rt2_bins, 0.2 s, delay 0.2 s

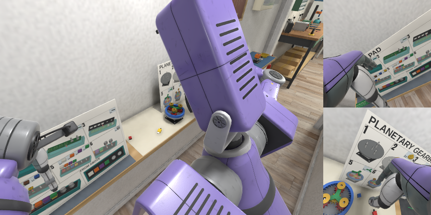R 453 -417 1074, 0 0 -100, 94 -35 0, 20, tips 15 22 125, 15 72 125, 6 43 74, -10 40 66. L 391 308 1173, 0 0 -100, -100 0 0, 96, tips 15 12 123, 21 -106 124, 4 -106 125, -13 -107 122. Base. Camera 33 302 1544, 50 -62 -61, -76 -65 3

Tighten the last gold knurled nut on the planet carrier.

0 119 109 120 128 128 128 201 128 128 128 128 128 128 128 128 128 128 128 128 128 128 128 128 128 128 0 128 128 128 128 128 128 128 128 128 128 128 128 128 128 128
